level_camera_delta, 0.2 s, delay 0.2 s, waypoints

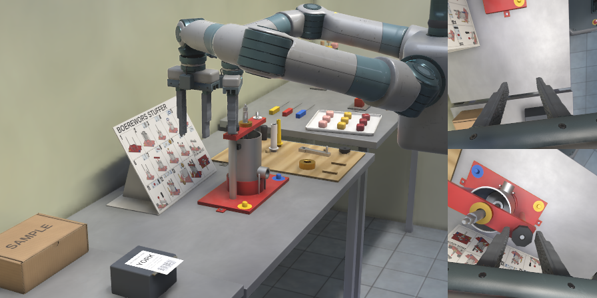R 24 646 2108, 0 100 0, -11 0 -99, 52. L -80 570 1824, 0 100 0, 89 0 -46, 57. Camera 884, 0 32 95, 100 0 0

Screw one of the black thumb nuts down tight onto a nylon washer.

R499500500500499500448 L501500500499500500500
